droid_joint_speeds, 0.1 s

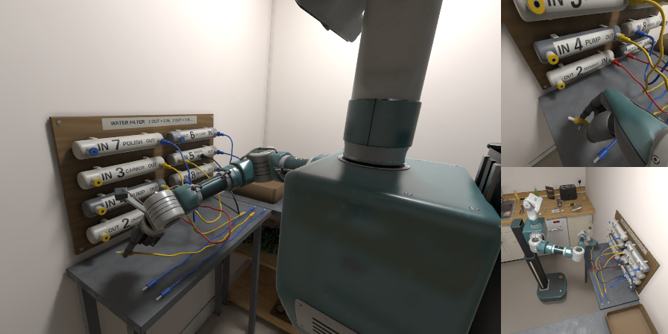R joints 83 19 -100 100 37 -79 148, 595 77 98, 32 46 -83, 72 -69 -11, 2, tips 16 35 125, 16 59 126, 7 45 63, -11 43 56, -22 42 51. Torso joints 692. Base. Camera 6 312 505, 58 -77 -27, -79 -61 5

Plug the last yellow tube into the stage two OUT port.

[-0.05, -0.20, 0.13, -0.30, 0.14, -0.30, 0.20, 1.00, 0.000, 0.000, 0.000, 0.000, 0.000, 0.000, 0.000, 0.000, 0.000, 0.000, 0.000, 0.000, 0.000, 0.000, 0.000, 0.000, 0.000, 0.000, 0.00]
